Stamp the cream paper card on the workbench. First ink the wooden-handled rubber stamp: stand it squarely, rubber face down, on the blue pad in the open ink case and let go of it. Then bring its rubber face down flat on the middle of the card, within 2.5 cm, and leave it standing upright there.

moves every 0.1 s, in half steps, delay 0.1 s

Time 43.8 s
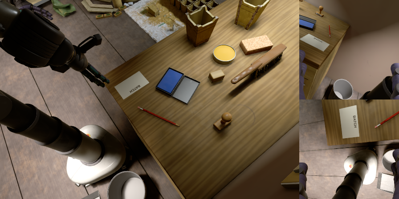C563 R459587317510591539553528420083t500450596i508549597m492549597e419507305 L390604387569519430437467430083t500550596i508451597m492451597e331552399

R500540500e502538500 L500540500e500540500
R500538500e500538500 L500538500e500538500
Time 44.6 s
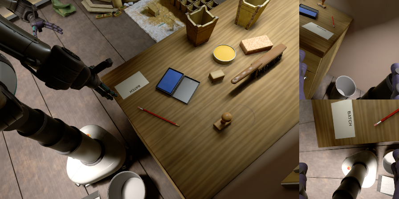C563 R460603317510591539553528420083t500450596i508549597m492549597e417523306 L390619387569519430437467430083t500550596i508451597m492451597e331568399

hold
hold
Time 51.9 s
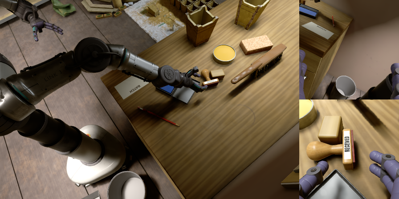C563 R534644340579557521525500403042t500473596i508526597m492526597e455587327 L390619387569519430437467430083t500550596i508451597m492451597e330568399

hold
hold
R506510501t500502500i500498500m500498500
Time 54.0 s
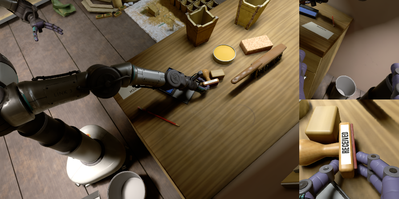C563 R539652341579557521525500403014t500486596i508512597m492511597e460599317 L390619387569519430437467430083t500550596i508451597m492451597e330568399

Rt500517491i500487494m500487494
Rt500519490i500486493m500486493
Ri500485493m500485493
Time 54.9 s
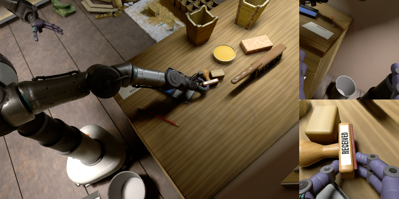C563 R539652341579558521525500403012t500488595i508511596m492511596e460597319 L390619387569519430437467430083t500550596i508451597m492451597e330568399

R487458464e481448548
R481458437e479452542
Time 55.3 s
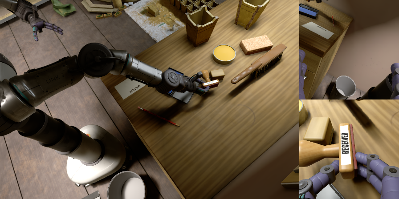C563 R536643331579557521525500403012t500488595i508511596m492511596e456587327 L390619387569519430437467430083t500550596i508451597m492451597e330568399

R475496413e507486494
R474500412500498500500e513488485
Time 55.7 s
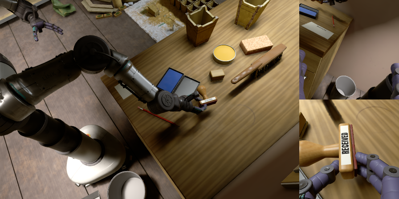C563 R531642311579557522527500404012t500488595i508511596m492511596e459584324 L390619387569519430437467430083t500550596i508451597m492451597e330568399

R477506413
R477506413498498500500
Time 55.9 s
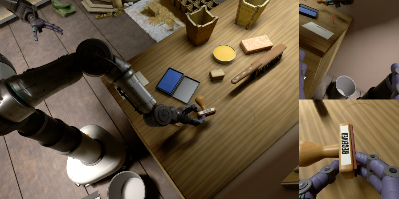C563 R528643302579557523528500404012t500488595i508511596m492511596e461585320 L390619387569519430437467430083t500550596i508451597m492451597e330568399

R478508417500496500500
R479512421
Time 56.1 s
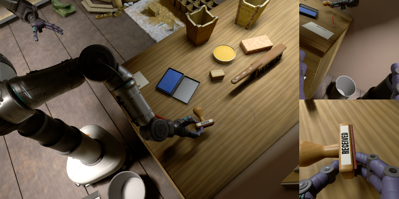C563 R526644292578557523529500404012t500488595i508511596m492511596e464587316 L390619387569519430437467430083t500550596i508451597m492451597e330568399

R481516430e524504447
R484520442e522494445
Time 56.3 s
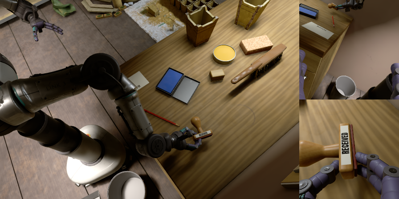C563 R523645284578557524529500404012t500488595i508511596m492511596e466588310 L390619387569519430437467430083t500550596i508451597m492451597e330568399

R488524460e518498446
R494526475e512502456
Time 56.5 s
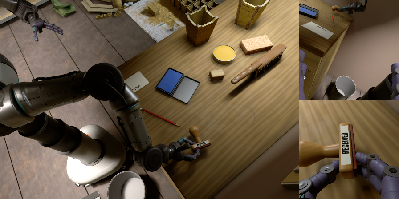C563 R522648278578557524529500404012t500488595i508511596m492511596e468587304 L390619387569519430437467430083t500550596i508451597m492451597e330568399

R497522486e506508474
R497516495e504504483
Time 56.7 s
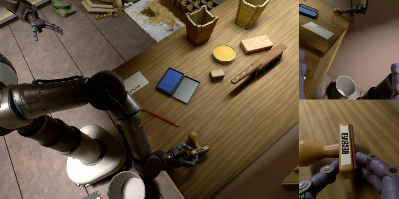C563 R521651276578557524529500404012t500488595i508511596m492511596e469588301 L390619387569519430437467430083t500550596i508451597m492451597e330568399

R498508500
R500502500
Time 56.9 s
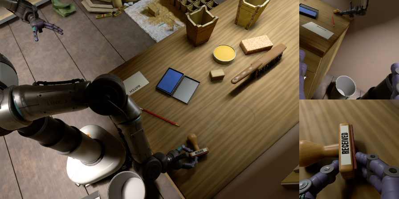C563 R521652275578557524529500404012t500488595i508511596m492511596e469588300 L390619387569519430437467430083t500550596i508451597m492451597e330568399

hold
hold
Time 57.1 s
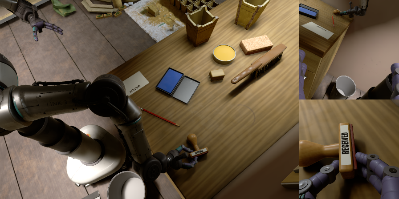C563 R521652275578557524529500404012t500488595i508511596m492511596e469588299 L390619387569519430437467430083t500550596i508451597m492451597e330568399

R500500500t500514494i500489496m500489496
Rt500505499i500496499m500496499
Rt500499500i500501500m500501500
hold
Ri500501500m500501500
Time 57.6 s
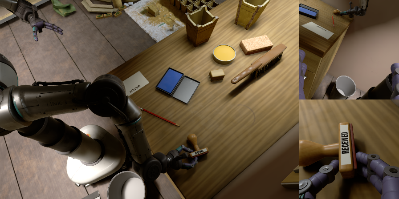C563 R521652275578557524529500404016t500486596i508513597m492513597e469588299 L390619387569519430437467430083t500550596i508451597m492451597e330568399

Rt500499500
Rt500497500i500503500m500503500
Rt500493500i500507500m500507500
Rt500490500i500510500m500510500
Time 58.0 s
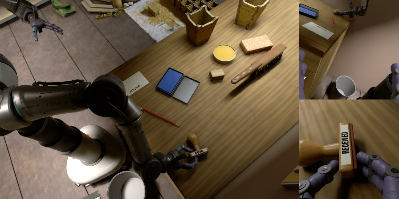C563 R521652275578557524529500404019t500484596i508514597m492514597e469588300 L390619387569519430437467430083t500550596i508451597m492451597e330568399

Rt500488500i500512500m500512500
Rt500488500i500513500m500513500
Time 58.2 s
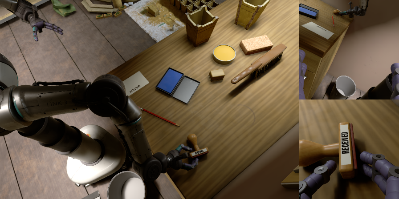C563 R521652275578557524529500404031t500478596i508520597m492520597e469588299 L390619387569519430437467430083t500550596i508451597m492451597e330568399

Rt500489500i500512500m500512500
Rt500494500
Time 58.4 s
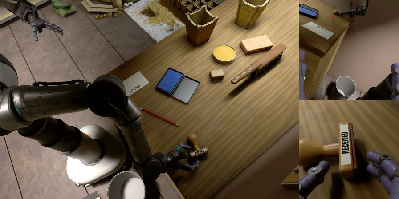C563 R521652275578557524529500404045t500471596i508527597m492527597e469588299 L390619387569519430437467430083t500550596i508451597m492451597e330568399

hold
hold
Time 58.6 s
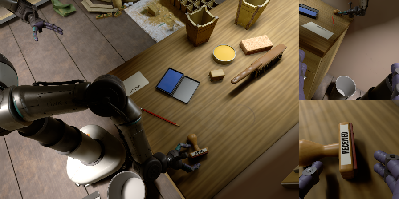C563 R521652275578557524529500404055t500467596i508533597m492533597e469588299 L390619387569519430437467430083t500550596i508451597m492451597e330568399

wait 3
R498496500
R494482499
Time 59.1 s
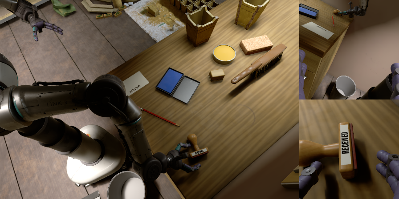C563 R521652275578557524529500404055t500466596i508533597m492533597e469588300 L390619387569519430437467430083t500550596i508451597m492451597e330568399

R491470498498498500500
R492470500489490505500
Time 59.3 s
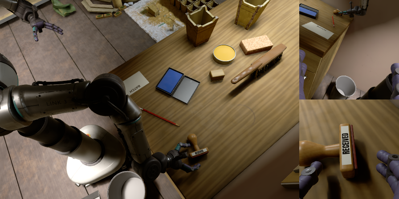C563 R520650275578557524529500404056t500466596i508533597m492533597e469585301 L390619387569519430437467430083t500550596i508451597m492451597e330568399

R494476501480482509500
R499480504476480512500
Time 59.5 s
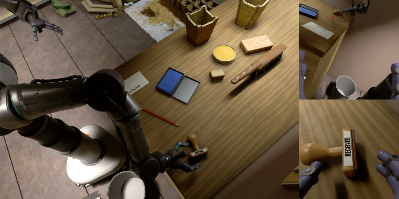C563 R519647275576561525534495406056t500466596i508533597m492533597e469583303 L390619387569519430437467430083t500550596i508451597m492451597e330568399

R499482504476480512500
R499484504476478512500
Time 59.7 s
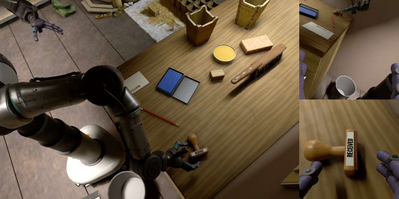C563 R519645276571567524542489410056t500466596i508533597m492533597e468582305 L390619387569519430437467430083t500550596i508451597m492451597e330568399

R499486506475478514500
R502486508474478512500
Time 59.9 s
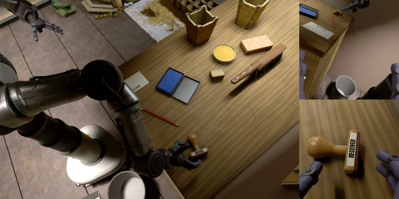C563 R519643276565572524550483415056t500466596i508533597m492533597e468581307 L390619387569519430437467430083t500550596i508451597m492451597e330568399

R502488510474478512500
R502490510475478514500e493508520
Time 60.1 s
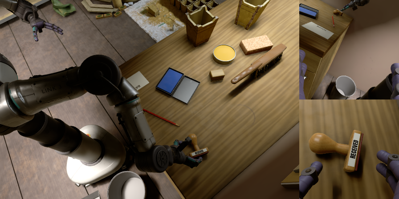C563 R519642277559578521558477422056t500466596i508533597m492533597e467581309 L390619387569519430437467430083t500550596i508451597m492451597e330568399

R502490510476478512500
R502492510476478512500
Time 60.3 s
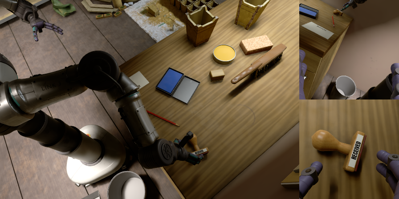C563 R519641278553583518566473430056t500466596i508533597m492533597e466582311 L390619387569519430437467430083t500550596i508451597m492451597e330568399

R503494512474478512500
R503494512474478512500
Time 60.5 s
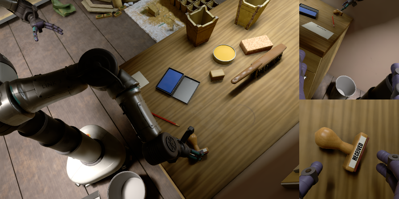C563 R520640280548587515573470438056t500466596i508533597m492533597e465582313 L390619387569519430437467430083t500550596i508451597m492451597e330568399

R501494512475478514500
R503496512475478514500
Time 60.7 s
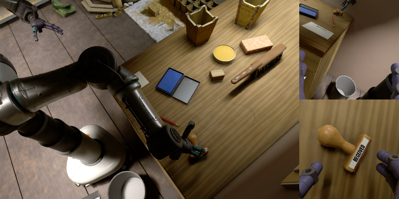C563 R520640281542590510579468448056t500466596i508533597m492533597e464583315 L390619387569519430437467430083t500550596i508451597m492451597e330568399

R503498514476478512500
R503498514476478512500
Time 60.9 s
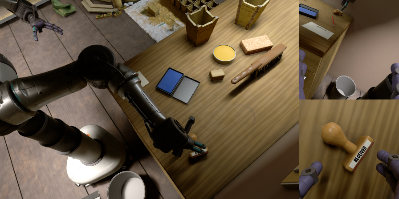C563 R520639282537593504585468458056t500466596i508533597m492533597e464584316 L390619387569519430437467430083t500550596i508451597m492451597e330568399

R503498512474480512500
R503498512474480512500e492520510
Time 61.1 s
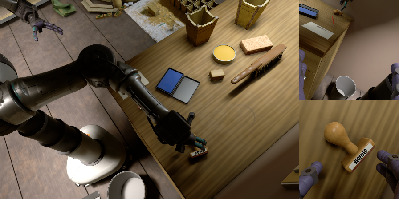C563 R520639284532595498590469469056t500466596i508533597m492533597e463585317 L390619387569519430437467430083t500550596i508451597m492451597e330568399

R503500512476478512500
R501502514476478512500
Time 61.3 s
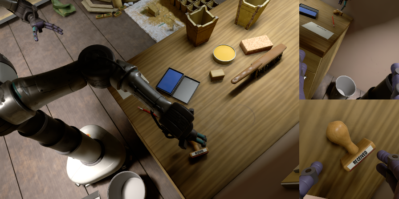C563 R521639285528596491593471479056t500466596i508533597m492533597e462588318 L390619387569519430437467430083t500550596i508451597m492451597e330568399

R501500514474478512500
R501500514475478514500
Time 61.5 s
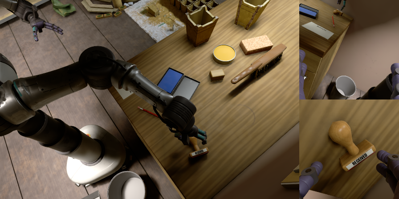C563 R521639286525596484596474490056t500466596i508533597m492533597e461589319 L390619387569519430437467430083t500550596i508451597m492451597e330568399

R501502514477478514500
R503504514474478512500
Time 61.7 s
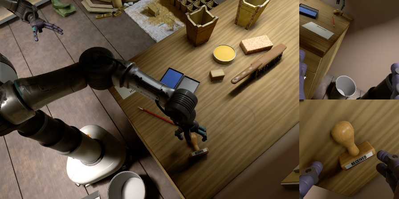C563 R521640288521595477598479501056t500466596i508533597m492533597e461591319 L390619387569519430437467430083t500550596i508451597m492451597e330568399

R502504516474478512500
R502504516476478512500
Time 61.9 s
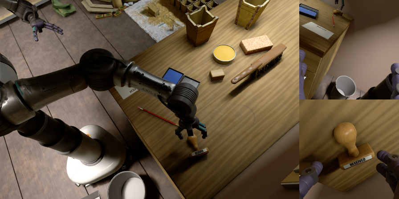C563 R521640289519593469598484511056t500466596i508533597m492533597e460592319 L390619387569519430437467430083t500550596i508451597m492451597e330568399

R501506514476480512500
R501508512478482511500
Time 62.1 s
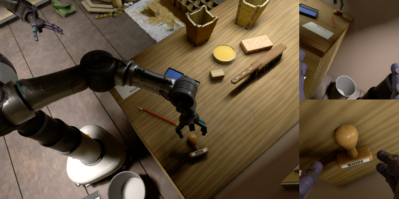C563 R521641291517591462597490520056t500466596i508533597m492533597e460594319 L390619387569519430437467430083t500550596i508451597m492451597e330568399

R500508510483484508500
R499506506489490507500
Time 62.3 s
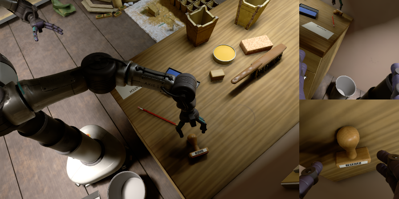C563 R521642292516588456596496527056t500466596i508533597m492533597e460595319 L390619387569519430437467430083t500550596i508451597m492451597e330568399

R499506504493494504500
hold
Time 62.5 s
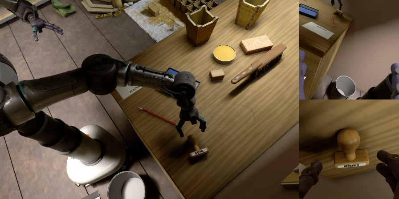C563 R521642293516587453595499531056t500466596i508533597m492533597e460596319 L390619387569519430437467430083t500550596i508451597m492451597e330568399

R500500500498498500500
hold
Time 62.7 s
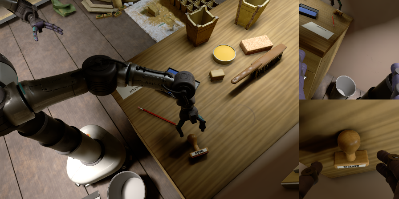C563 R521643293516586452595500532056t500466596i508533597m492533597e460596319 L390619387569519430437467430083t500550596i508451597m492451597e330568399

hold
R501512498t500503500i500499500m500499500
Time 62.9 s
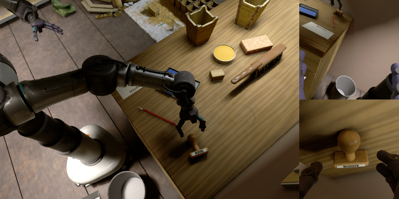C563 R521642293516586452595500532056t500466596i508533597m492533597e460596319 L390619387569519430437467430083t500550596i508451597m492451597e330568399

R503524495502502500500t500507500i500496500m500496500
R504532491t500506500
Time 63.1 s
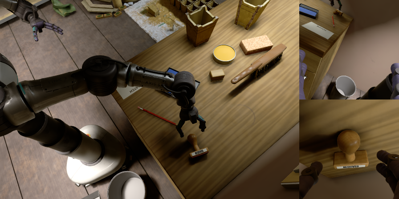C563 R522644293516586452595500532054t500468596i508533597m492533597e460597317 L390619387569519430437467430083t500550596i508451597m492451597e330568399

R503536489t500503500i500496500m500496500
R504530491500502502500i500495500m500495500
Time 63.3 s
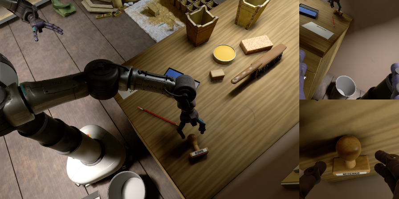C563 R522648292516586452595500531047t500472596i508530597m492530597e461599314 L390619387569519430437467430083t500550596i508451597m492451597e330568399

R502520493
R501510496t500502500i500495500m500495500
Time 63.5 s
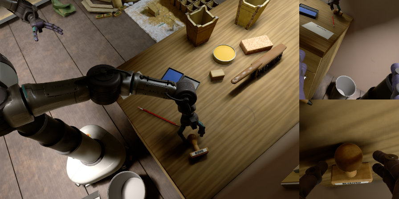C563 R523651291515587452595500530044t500472596i508528597m492528597e462600311 L390619387569519430437467430083t500550596i508451597m492451597e330568399

Rt500505500i500495500m500495500
Ri500495500m500495500
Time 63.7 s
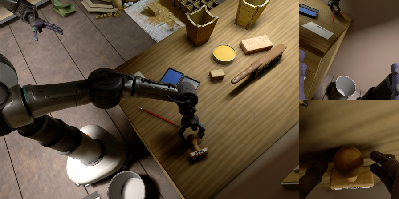C563 R523652290515587452595500530041t500473596i508525597m492525597e463600311 L390619387569519430437467430083t500550596i508451597m492451597e330568399

Rt500505500i500495500m500495500
Rt500505500i500495500m500495500
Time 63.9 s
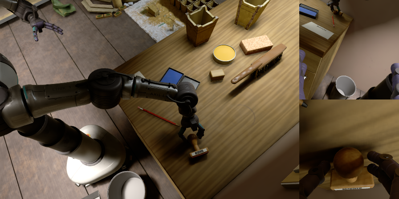C563 R523652290515587452595500530035t500476596i508522597m492522597e463600311 L390619387569519430437467430083t500550596i508451597m492451597e330568399

Rt500505500i500494500m500494500
Rt500505500i500494500m500494500
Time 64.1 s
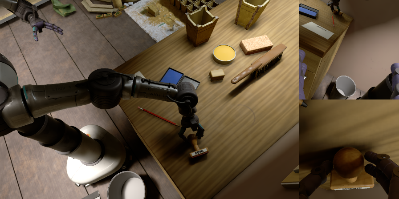C563 R523652290515587452595500530029t500479596i508520597m492520597e463600311 L390619387569519430437467430083t500550596i508451597m492451597e330568399

Rt500503500i500494500m500494500
R500498500t500504499i500496499m500496499
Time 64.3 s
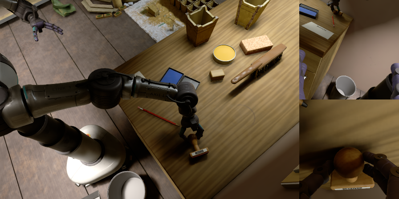C563 R523652290515587452595500530026t500480596i508518597m492517597e463600311 L390619387569519430437467430083t500550596i508451597m492451597e330568399

R500490500t500513496i500492497m500492497
R498478499502498500500t500520492i500487495m500487495e493498520
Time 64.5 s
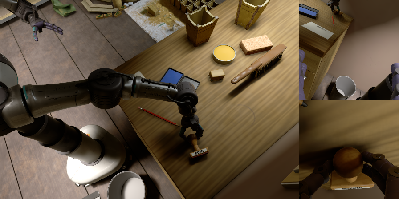C563 R523652290515587452595500530026t500480596i508517597m492516597e462600311 L390619387569519430437467430083t500550596i508451597m492451597e330568399

R498464499506498501500t500521491i500485494m500486494
R500452500511502502500i500484494m500485494
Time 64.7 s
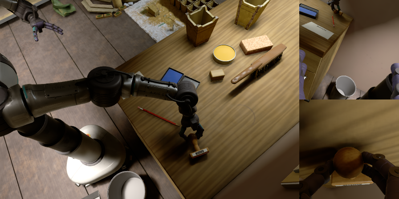C563 R522649290515587454595500531023t500482596i508517597m492516597e462599314 L390619387569519430437467430083t500550596i508451597m492451597e330568399

R501448498517510504500
R501452496522516507500
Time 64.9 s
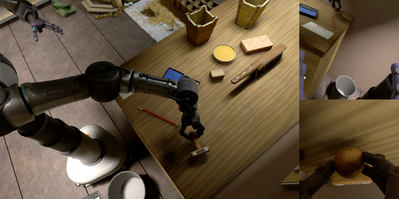C563 R523643291514590458596499530023t500482596i508517597m492516597e463594315 L390619387569519430437467430083t500550596i508451597m492451597e330568399

R500460498522522507500
R500466498522526505500
